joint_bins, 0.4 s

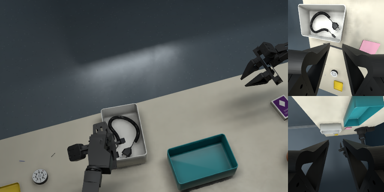R joints 7 7 102 64 74 -100, 440 -243 221, 1 87 -49, -100 4 5, 30. L joints 28 -6 105 3 62 106, 402 280 194, 27 -19 -94, -94 15 -30, 26. Camera -257 402 1565, 50 -19 -85, -40 -92 -3

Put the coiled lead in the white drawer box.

128 128 128 128 128 128 115 128 125 129 128 130 128 100
